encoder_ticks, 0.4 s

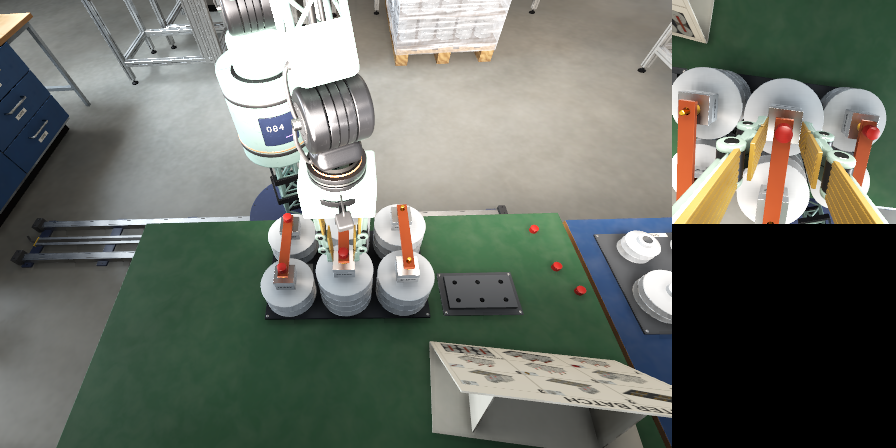R joints -2 36 113 0 31 22, 731 20 243, 0 0 -100, -34 -94 0, 42. Torso joints 202. Base. Camera 1078 -78 852, -56 14 -82, 32 94 -6
2029,2459,3332,2046,2399,2293,42,202,0,0,2048

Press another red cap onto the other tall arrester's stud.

2001,2438,3309,2045,2443,2321,42,202,0,0,2048
